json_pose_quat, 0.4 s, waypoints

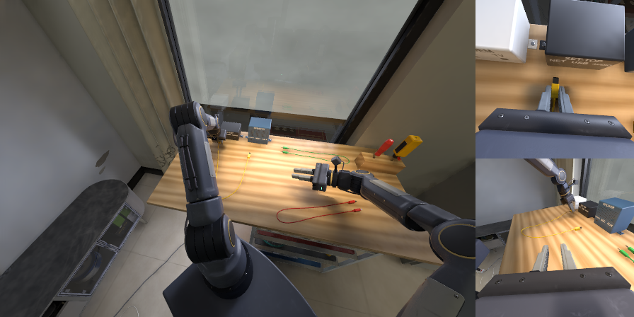R 490 185 149, -32 88 -34, 94 34 0, 24. L 456 679 35, 35 25 -90, 57 -82 0, 14. Base. Camera 27 60 702, 46 48 -75, 73 -69 0
{"right": {"position": [0.490, 0.185, 0.149], "rotation": [0.470, -0.473, -0.669, -0.329], "gripper": 0.024}, "left": {"position": [0.456, 0.679, 0.035], "rotation": [0.067, -0.930, -0.292, -0.212], "gripper": 0.014}, "base": [0.000, 0.000, 0.000]}

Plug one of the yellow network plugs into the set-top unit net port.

{"right": {"rotation": [0.470, -0.473, -0.668, -0.329]}, "left": {"position": [0.461, 0.683, 0.033], "rotation": [0.067, -0.930, -0.293, -0.212], "gripper": 0.000}}
